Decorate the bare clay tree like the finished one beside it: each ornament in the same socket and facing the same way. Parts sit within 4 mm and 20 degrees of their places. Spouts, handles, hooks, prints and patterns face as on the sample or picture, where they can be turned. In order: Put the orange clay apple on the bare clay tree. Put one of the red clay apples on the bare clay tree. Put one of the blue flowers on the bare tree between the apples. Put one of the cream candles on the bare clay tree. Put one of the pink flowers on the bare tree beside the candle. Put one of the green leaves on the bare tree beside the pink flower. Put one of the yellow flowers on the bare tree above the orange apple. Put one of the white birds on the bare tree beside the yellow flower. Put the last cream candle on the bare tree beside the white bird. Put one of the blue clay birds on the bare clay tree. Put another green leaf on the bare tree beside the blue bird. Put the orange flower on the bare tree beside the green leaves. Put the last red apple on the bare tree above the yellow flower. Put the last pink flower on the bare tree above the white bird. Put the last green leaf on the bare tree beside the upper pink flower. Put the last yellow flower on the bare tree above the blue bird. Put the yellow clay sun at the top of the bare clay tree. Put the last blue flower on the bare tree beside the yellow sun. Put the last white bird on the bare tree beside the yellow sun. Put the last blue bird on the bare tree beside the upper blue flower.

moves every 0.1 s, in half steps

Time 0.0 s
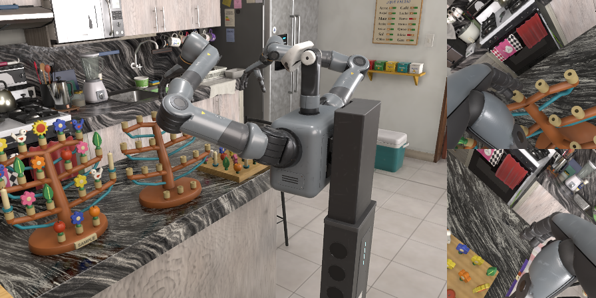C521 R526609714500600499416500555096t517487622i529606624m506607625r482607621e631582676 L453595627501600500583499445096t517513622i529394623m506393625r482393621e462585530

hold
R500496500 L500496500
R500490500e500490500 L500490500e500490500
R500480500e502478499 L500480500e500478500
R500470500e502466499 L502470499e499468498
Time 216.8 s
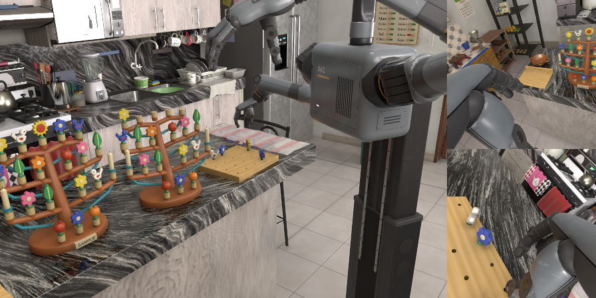C521 R517656724492600498401492511018t516522623i526570625m506544575r487540566e594605652 L509535437490594534599507512096t517513622i529394623m506393625r482393621e617535425

R534570514502492499500
R522554509
R511534503
R505514502
hold
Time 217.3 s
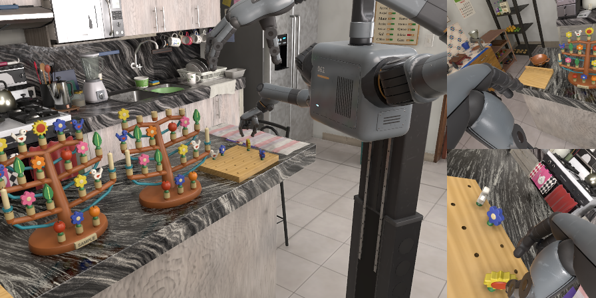C521 R521667726492600499401492509018t516522623i526570625m506544575r487540566e591607651 L508535437490594534599507512096t517513622i529394623m506393625r482393621e617535425

R500498500
hold
R500508500498498501500t500505500i499495500
R503522501
R503536501497498499500i499495500
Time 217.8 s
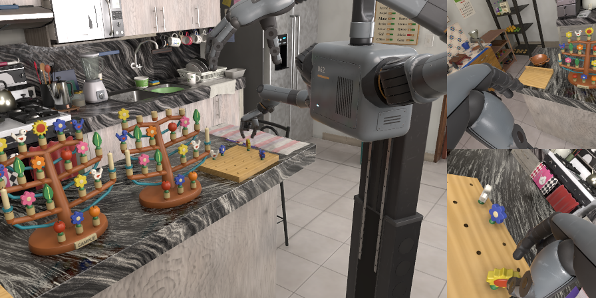C521 R522670726492600498401492508012t516527623i525566625m506544575r487540566e590607652 L509535437490594534599507512096t517513622i529394623m506393625r482393621e617535425

R500542500t500504500i499494500
R498538501500498500500i499495500
R500526500t500503500i499494500
R502512499t500504500i499494500
hold
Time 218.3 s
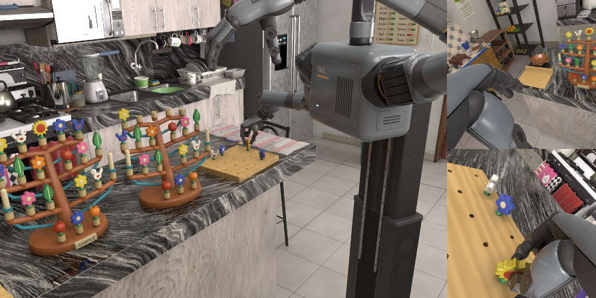C521 R521677726492600497400492507005t516530624i525559626m506544575r487540566e585608652 L508535437490594534599507512096t517513622i529394623m506393625r482393621e617535425

Rt501502499i500496498
Rt501504498i499494497m500500497r500500498
R500496500r500500497
R498484501t501507499i499494499m500500497
R496466500m500500497r500500497
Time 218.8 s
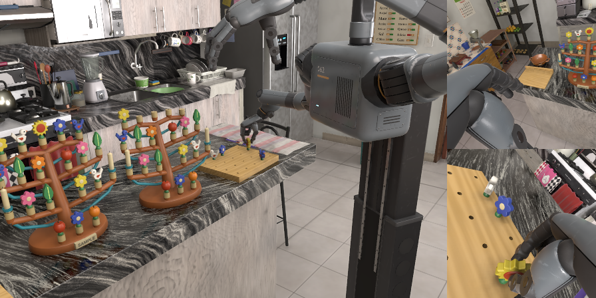C521 R521675726492600497400493507004t516530623i524558625m506544572r487540563e586608652 L508535438490594533599507512096t517513622i529394623m506393625r482393621e617535425

R491452496
R479436490500504500500m500500497r500500497
R466422486500508500500
R456414480500512500500
R451414474500516500500
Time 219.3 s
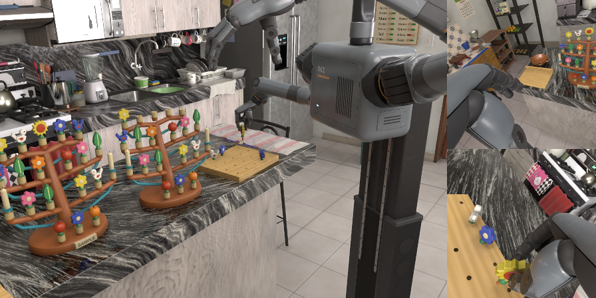C521 R513655722493600498401493514004t516530623i524558626m506544568r487540560e592606652 L509535437490594533599507512096t517513622i529394623m506393625r482393621e617535424

R448416468500518500500m500500499r500501499
R445420463500518500500
R443424459498518501500
R441428456498518501500
R441432450500520500500
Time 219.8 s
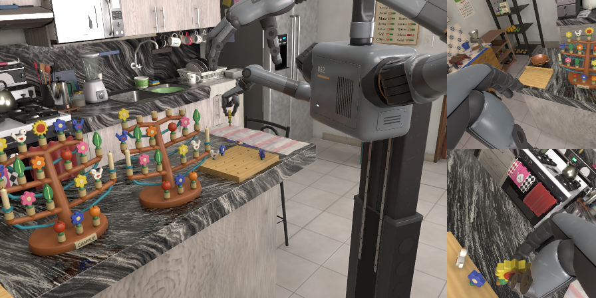C521 R500636713492600499404493529004t516530623i524558626m506544567r487541559e594604652 L509535437490594533599507512096t517513622i529394623m506393625r482393621e617535425

R440436445500522500500
R440438443500522500500
R439442442500522500500
R437444438500524500500
R439446437500524500500
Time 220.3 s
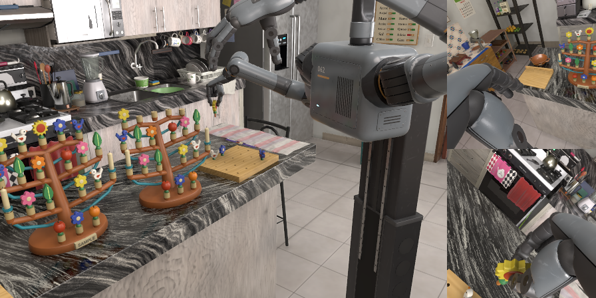C521 R483620697493600501412493548004t516530623i524558626m506544567r487541559e586605654 L509535437490594533599507512096t517513622i529394623m506393625r482393621e617535425

R438446435500524500500
R439448434500522500500
R439450433500522500500
R439452433500524500500
R439452433500524500500
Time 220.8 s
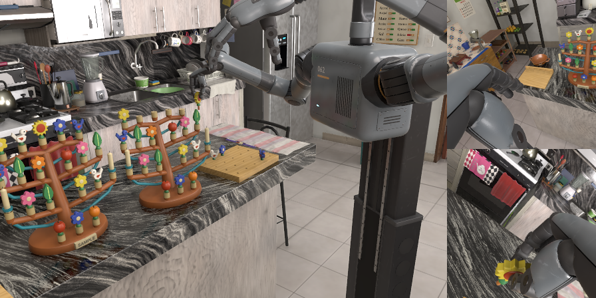C521 R465605678494600503427493568004t516530623i524558626m506544567r487541559e568602658 L509535437490594533599507512096t517513622i529394623m506393625r482393621e617535425

R438454431498522501500
R438456431498520501500
R438456431500520500500e413456502
R437456429500520500500
R437458429500520500500
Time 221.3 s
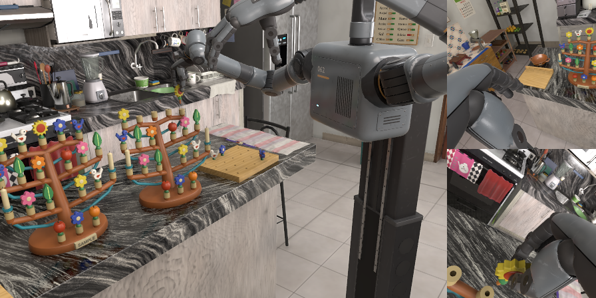C521 R449594660494600504440493580004t516530623i524558626m506544567r487541559e544591659 L509535437490594533599507512096t517513622i529394623m506393625r482393621e617535425

R437460429500520500500
R437464429498518501500
R436470427498516501500t502505499i499493497
R435478425500514500500
R446496438501512502500
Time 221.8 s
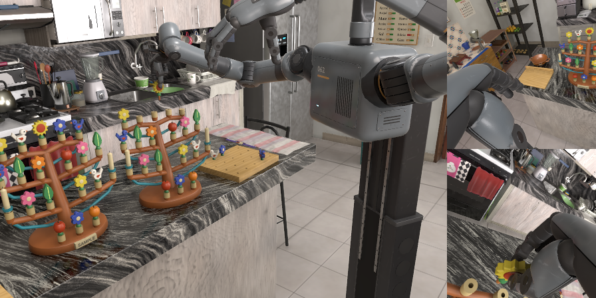C521 R432586641496600505454493589004t516530624i524558625m506544567r487541559e521580649 L509535437490594533599507512096t517513622i529394623m506393625r482393621e617535425

R465524457499508503500
R482540478498504501500
R495538494
R500526500
R501512502
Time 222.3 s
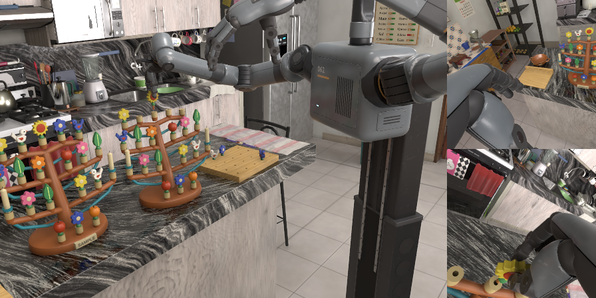C521 R427594635496600505458494591004t516530624i524558625m506544567r487541559e516583644 L508535437490594533599507512096t517513622i529394623m506393625r482393621e617535425

hold
hold
hold
hold
R504502503
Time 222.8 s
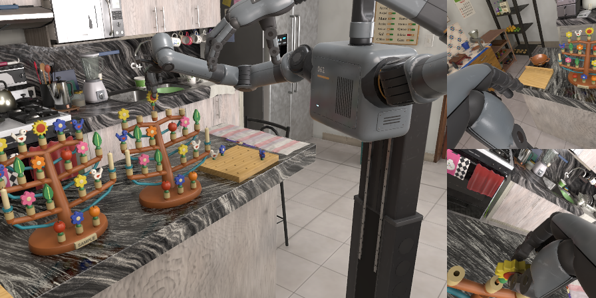C521 R427594635495600505458493590004t516530624i524558625m506544567r487541559e516583644 L508535437490594534599507512096t517513622i529394623m506393625r482393621e617535424

R504504503
R501506502
R500508500
R502512499
R502514499
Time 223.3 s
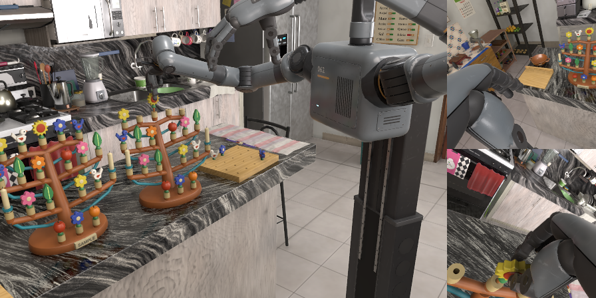C521 R427596635495600505458493590004t516530624i524558625m506544567r487541559e517584644 L508535437490594534599507512096t517513622i529394623m506393625r482393621e617535424

R500516500e505500504
R500516500
R501514502
R500512500
R500506500
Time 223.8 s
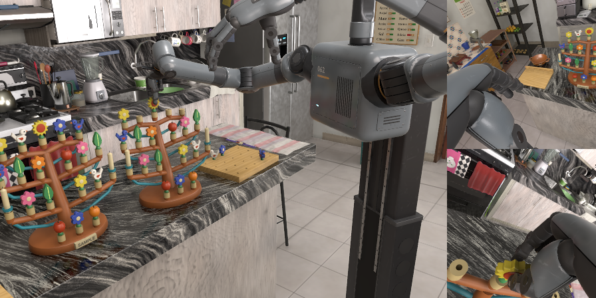C521 R427600635495600505458494590004t516530624i524558625m506544567r487541559e518585645 L509535437490594533599507512096t517513622i529394623m506393625r482393621e617535425

Rt502506499i500495499
hold
hold
R500500500t501505499i500495499
R502500499t500502499i500498499
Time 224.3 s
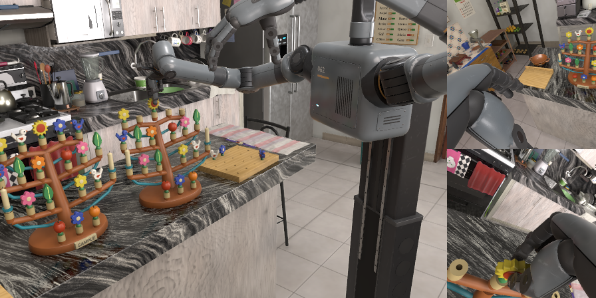C521 R427600635495600505458493590004t517530624i524558626m506544567r487541559e518585645 L509535437490594534599507512096t517513622i529394623m506393625r482393621e617535425

Rt500499500i500500499
Rt500498500i500501500
Rt500498500i500502500
Rt500498500i500503500
Rt500495500i500507500m500500501r500500501
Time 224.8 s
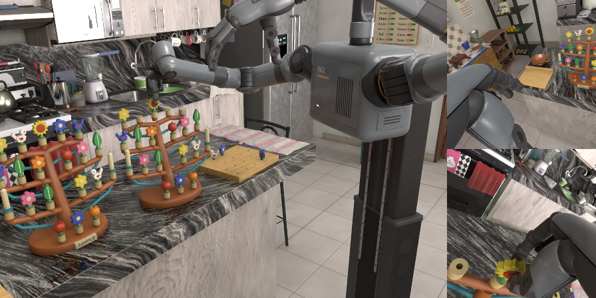C521 R427600635495600505458494590009t516527624i525561625m506544567r487541559e519585645 L509535437490594534599507512096t517513622i529394623m506393625r482393621e617535425

R500500500t500493500i501510500m500500504r500499504
Rt501496500i501507500m500500506r500499505
Rt500499500m500500505r500499505
Rt500501500m500500503
Rm500500502r500500502
hold
Rr500500501
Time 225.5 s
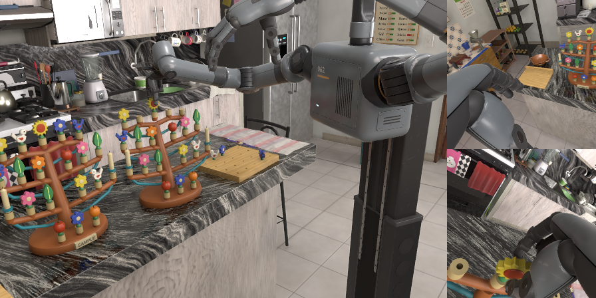C521 R427600635495600505458494590017t517523624i526570625m506544575r487540566e518585645 L509535437490594534599507512096t517513622i529394623m506393625r482393621e617535425

R500498500
R502486499
R502472499
R500456500
R503448505
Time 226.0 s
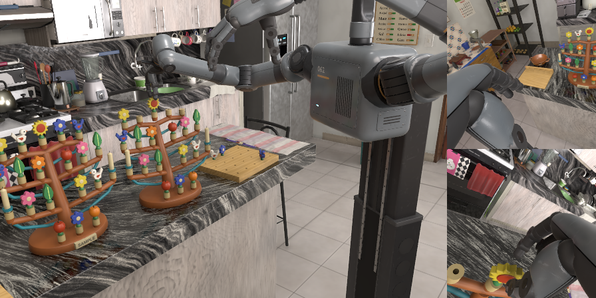C521 R427593635495600505458493590017t517523624i526570625m506544575r487540566e517583644 L508535437490594534599507512096t517513622i529394623m506393625r482393621e617535425

R520462530
R536486558500496500500
R547514575500494500500
R550532580500494500500
R548542581500492500500
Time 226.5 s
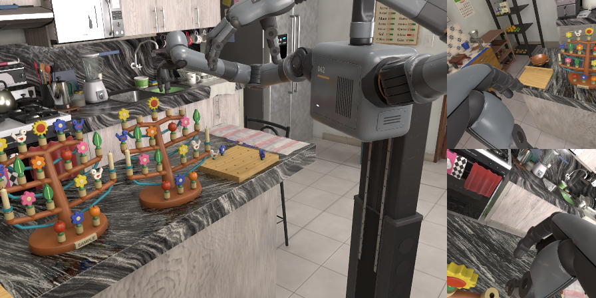C521 R438595652495600505454494589017t517523624i526570625m506544575r487540566e529584653 L509535438490594534599507512096t517513622i529394623m506393625r482393621e617535425

R546544577500492500500e579524536
R547548575500492500500
R549548574502492499500
R549550574502492499500
R549552574500492500500
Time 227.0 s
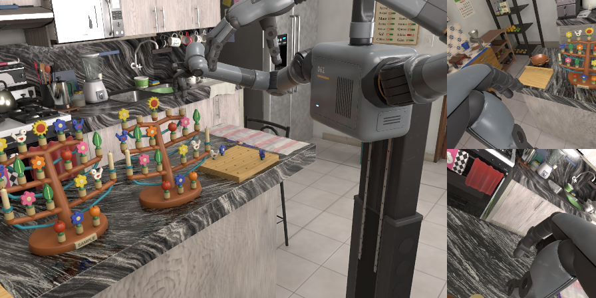C521 R451608672494600504447494585017t517523624i526570625m506544575r487540566e549592660 L508535437490594534599507512096t517513622i529394623m506393625r482393621e617536424

R549554574500490500500
R550556571500490500500e572518504
R548556568500490500500
R549560565500490500500
R551564559500492500500
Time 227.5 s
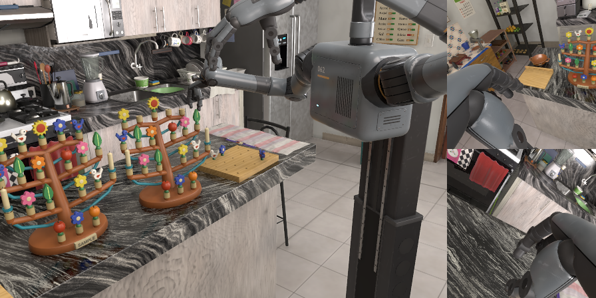C521 R463621690494600503440494580017t517523624i526570625m506544575r487540566e568598660 L509535437490594534599507512096t517513622i529394623m506393625r482393621e617535425

R552566559500492500500
R551570555501490502500
R550574549501490502500e550510488
R550578542500492500500e546508488
R550580537500492500500e540512486
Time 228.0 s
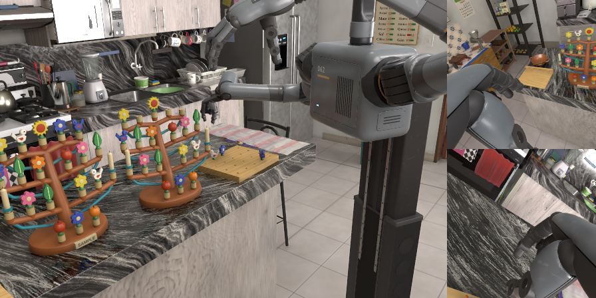C521 R476641704493600503433494574017t517523624i526570625m506544575r487540566e582602657 L509535437490594534599507512096t517513622i529394623m506393625r482393621e617535425

R549584531500494500500e536516482
R549586525500494500500e530516480
R542580521500494500500e524514481
R537572515500496500500e517514485
R525558510
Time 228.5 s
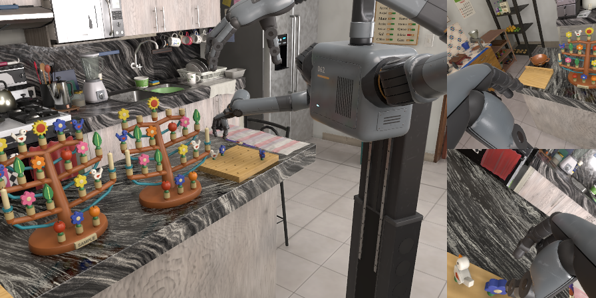C521 R489664711493600502429494570017t517523624i526570625m506544575r487540566e589606653 L509535437490594534599507512096t517513622i529394623m506393625r482393621e617535425

R514540506
R505522502
hold
hold
R500498500
R500500500t500504500i499495500
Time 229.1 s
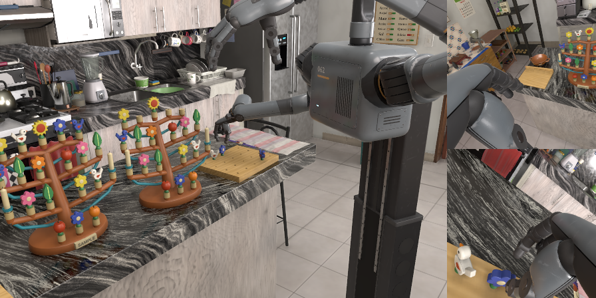C521 R490668711493600502429494570017t517523624i526569625m506544575r487540566e589607651 L509535437490594534599507512096t517513622i529394623m506393625r482393621e617536424

R500514500t500506500i499493500
R497530499t500506500i499493500
R497542499502500499500t500505500i499493500
R500544500t500505500i499493500
R500532500t500505500i499493499
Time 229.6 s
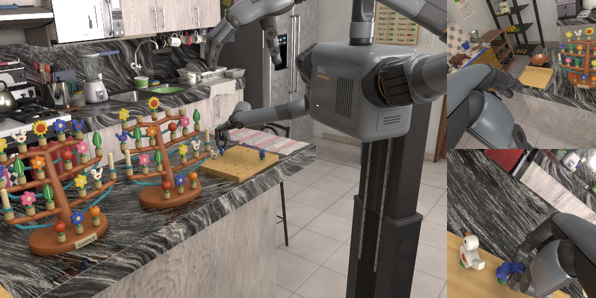C521 R490677711494600503429494570003t517531624i524558626m506544575r487540566e587610649 L508535437490594534599507512096t517513622i529394623m506393625r482393621e617536424

R500518500t500505500i499492499
R502510499t501503499i500496499
R502510499500500500500t501506498i499493497m500500498r500500498
Rm500500497r500500497
R501508502m500500497
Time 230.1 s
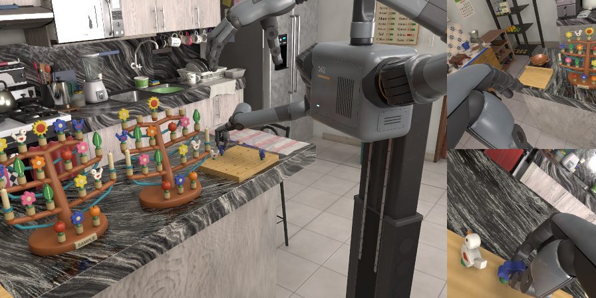C521 R490677711493600503429493570002t516532624i524557625m506544573r487540565e586611649 L509535437490594534599507512096t517513622i529394623m506393625r482393621e617535425

R503498501t502505499m500500497r500500497
R500484500
R494464496m500500497r500500497
R486446494
R474428489500502500500i500494498m500500497r500501498
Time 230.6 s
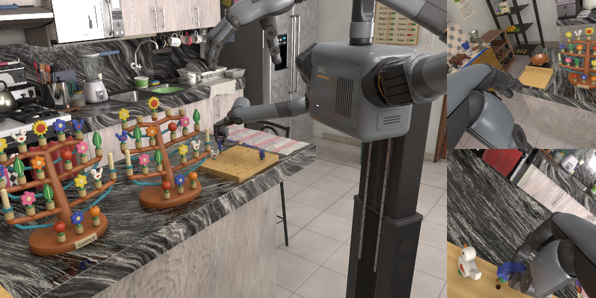C521 R488669710493600503430493571002t516531624i524556625m506544568r487540560e587609650 L509535438490594533599507512096t517513622i529394623m506393625r482393621e617536424

R462416483500506500500t502507498
R455412478500508500500r500501499
R451412474500508500500e474482520
R451414469500508500500
R453416466500508500500
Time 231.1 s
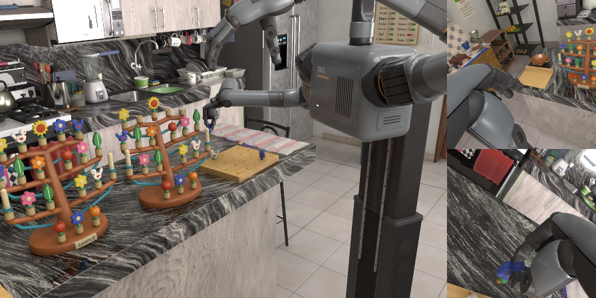C521 R477648704493600504434493575002t516532623i524556625m506544567r487541559e582605655 L508535437490594534599507512096t517513622i529394623m506393625r482393621e617535425

R454416458500510500500
R454420454500510500500
R453422448500510500500
R455426442499510498500e448482513
R457430439499510498500e446480512
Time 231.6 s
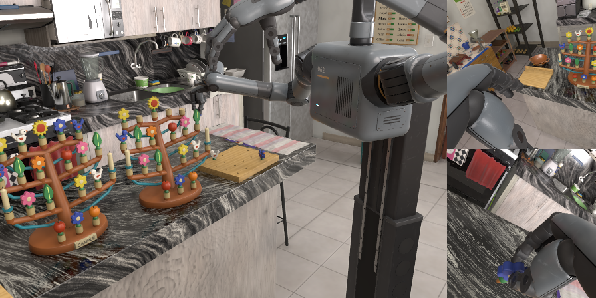C521 R464626691494600504442493581002t516532623i524556625m506544567r487541559e569602658 L509535437490594533599507512096t517513622i529394623m506393625r482393621e617535425

R459432438500510500500e441482508
R459434433500512500500e437482503
R458434432500510500500
R459436429500510500500
R461438428500510500500
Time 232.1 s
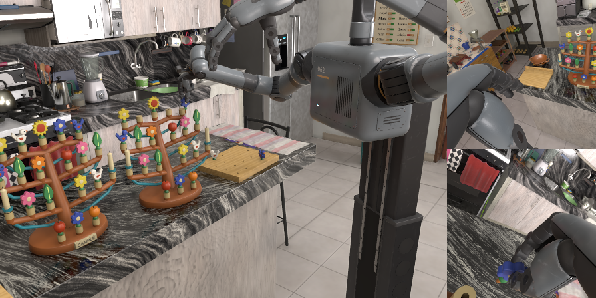C521 R453609673494600505450493586002t516532623i524556625m506544567r487541559e552597658 L509535437490594533599507512096t517513622i529394623m506393625r482393621e617535425

R460440426499510498500
R462442425499508498500
R461446423500508500500
R462452425500506500500e434466480
R467472436498504501500e447474480
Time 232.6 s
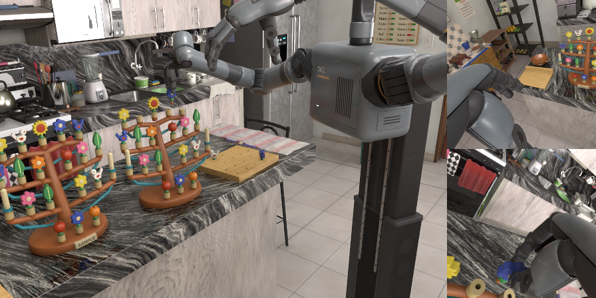C521 R442593651495600506457493590001t516532623i524556625m506544567r487541559e532589654 L508535437490594533599507512096t517513622i529394623m506393625r482393621e617535425

R477494451498504501500
R489516474
R496524493
R499518503
hold
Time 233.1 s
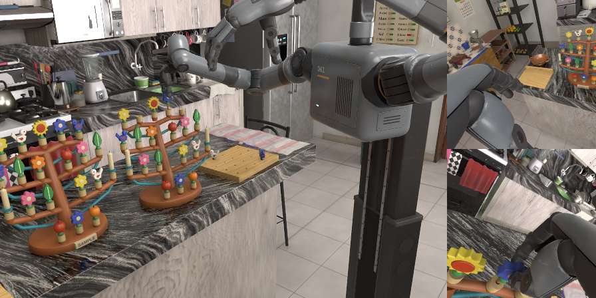C521 R439596646495600505459493591001t516532623i524556625m506544567r487541559e528589651 L509535438490594533599507512096t517513622i529394623m506393625r482393621e617535425

hold
R502500499
hold
R500492500
R500484500
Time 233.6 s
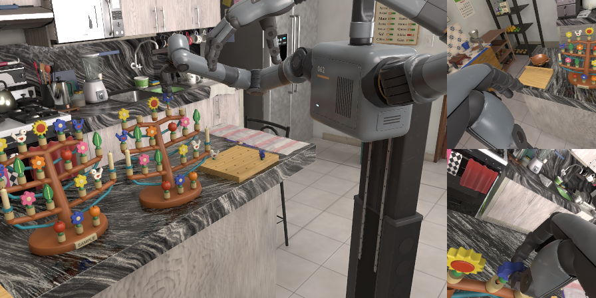C521 R439595646495600505459493591001t516532623i524556625m506544567r487541559e528589651 L508535437490594534599507512096t517513622i529394623m506393625r482393621e617535425

hold
R503498501
hold
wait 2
R500502500
R500506500
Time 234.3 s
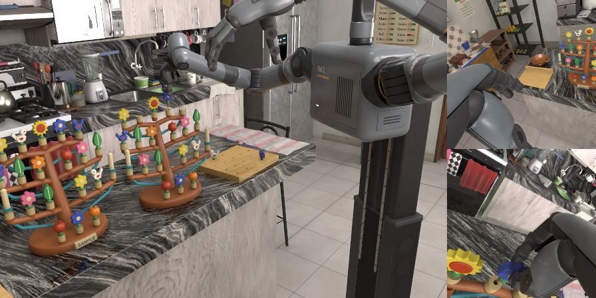C521 R440595646495600505459493591001t516532623i524556625m506544567r487541559e528588651 L508535437490594534599507512096t517513622i529394623m506393625r482393621e617535425

R500508500
R500510500
R500512500
R500514500
R500514500
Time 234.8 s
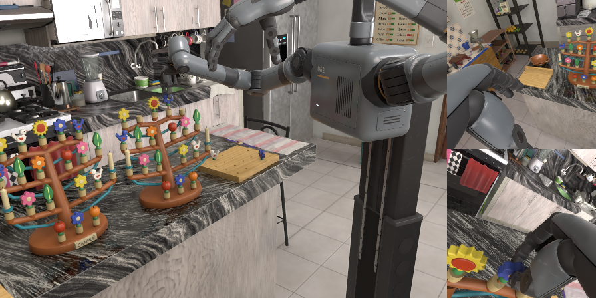C521 R439598646495600505459493591001t516532623i524556625m506544567r487541559e529590651 L508535437490594534599507512096t517513622i529394623m506393625r482393621e617535425

R500516500
R500516500
R502512499
R502506499
R500502500
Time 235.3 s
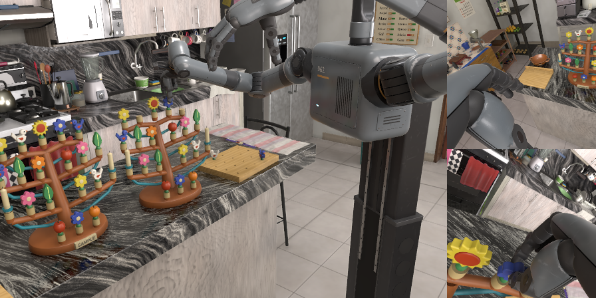C521 R439601646495600505459493591001t516532623i524556625m506544567r487541559e530591651 L508535437490594534599507512096t517513622i529394623m506393625r482393621e617535425

Rt502506499i500496499
Rt502505499m500500501r500500501
Rt501503499i500497499
Rt500501500i500498500
R502500499t500499500i500500499m500500499r500500499
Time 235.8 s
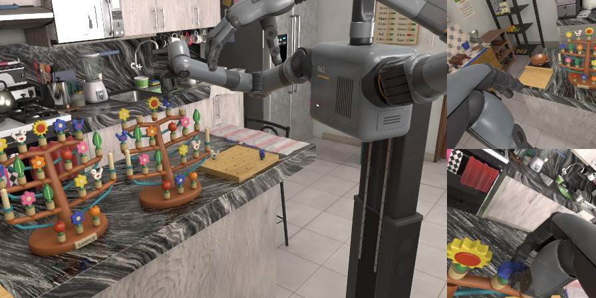C521 R439602646495600505459493591002t517532623i524557625m506544568r487541560e530591651 L509535437490594534599507512096t517513622i529394623m506393625r482393621e617535425

Rt500499500i500501500m500500499r500500499
Rt500498500i500502500
Rt500497500i500502500
Rt500494500i501507500m500500501r500500501
Rt500490500i501514499m500500504r500499504
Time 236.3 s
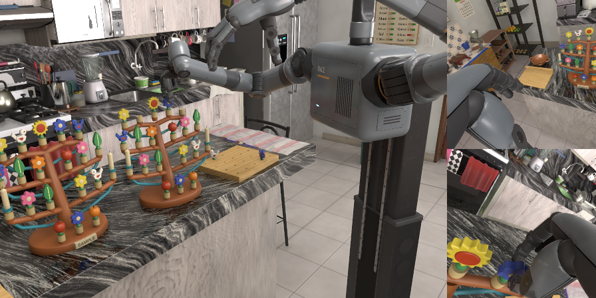C521 R440602646495600505459493591006t516529624i525560625m506544567r487541559e530591651 L509535437490594534599507512096t517513622i529394623m506393625r482393621e617535425

Rt500493500i501511500m500500506r500499505
Rm500500506r500499505
Rt501499500i500501500
Rm500500502r500500502
hold
Rr500500501
R500498500
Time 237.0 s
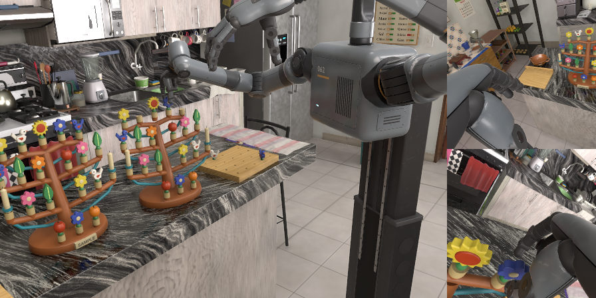C521 R440602646495600505459493591020t517521624i526571625m506544574r487540566e530591651 L509535437490594534599507512096t517513622i529394623m506393625r482393621e617535425

R502486499
R502472499
R500452500e488476504
R502444504500498500500
R514472520501486497500
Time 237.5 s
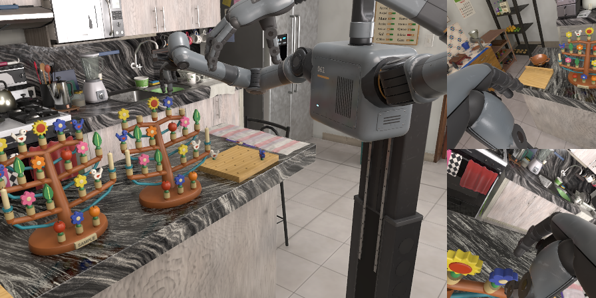C521 R440593646495600505458493591020t517521624i526571625m506544574r487540566e528587652 L508535437490594534599507512096t517513622i529394623m506393625r482393621e617535425

R526510534502472495500
R530532541502466495500
R528538537502464495500
R524542533504464494500
R519540528504464495500
